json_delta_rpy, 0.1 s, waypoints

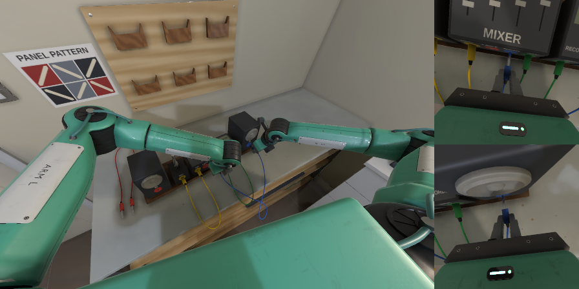R 528 -345 65, 33 9 -94, 27 -96 0, 14. L 471 -128 65, 33 9 -94, 27 -96 0, 14. Base. Camera 131 -24 636, 64 -18 -75, -28 -96 0

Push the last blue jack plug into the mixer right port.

{"right": {"position": {"x": 6.8, "y": 1.6, "z": 0.1}, "rotation": {"roll": 0.5, "pitch": 0.0, "yaw": -0.4}, "grip": 0.00}, "left": {"position": {"x": 6.8, "y": 1.7, "z": 0.0}, "rotation": {"roll": -0.1, "pitch": -0.2, "yaw": 0.6}, "grip": 0.00}, "base": {"forward": 0.1, "left": 0.2, "turn_left": 0.0}}
